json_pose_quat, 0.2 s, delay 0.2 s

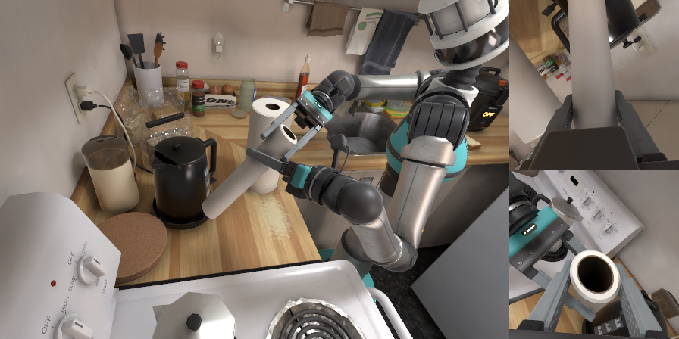R 280 417 1213, 15 92 -35, 88 3 47, 51. L 313 417 1171, 96 -23 -17, 28 83 48, 49. Camera 107 829 1490, 36 -70 -62, -83 -54 12
{"right": {"position": [0.280, 0.417, 1.213], "rotation": [0.243, -0.466, -0.677, -0.516], "gripper": 0.051}, "left": {"position": [0.313, 0.417, 1.171], "rotation": [0.639, 0.278, 0.711, 0.089], "gripper": 0.049}}

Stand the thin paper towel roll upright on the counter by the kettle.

{"right": {"position": [0.283, 0.417, 1.217], "rotation": [0.245, -0.475, -0.672, -0.512], "gripper": 0.047}, "left": {"position": [0.316, 0.413, 1.173], "rotation": [0.632, 0.281, 0.717, 0.083], "gripper": 0.044}}
